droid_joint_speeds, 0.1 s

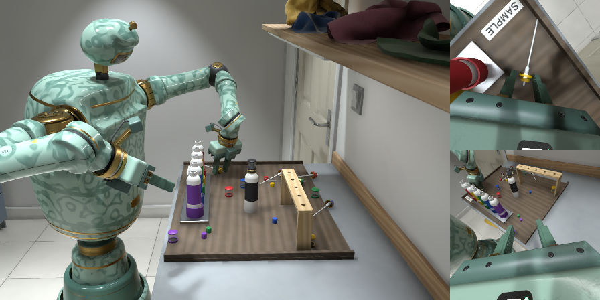R joints 102 104 -80 124 -65 69 -65, 387 -332 224, 42 70 -57, 86 -51 1, 46. L joints 115 46 -121 121 131 -102 61, 365 250 27, -25 21 -95, 65 76 0, 34. Torso joints 303. Base. Camera 715 -1080 570, -23 92 -32, 97 24 0

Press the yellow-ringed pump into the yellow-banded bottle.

[0.00, -0.01, 0.00, 0.00, 0.00, 0.00, 0.00, 0.58, -0.01, 0.01, 0.00, -0.01, -0.01, 0.00, -0.01, 0.69, 0.000, 0.000, 0.000, 0.00]
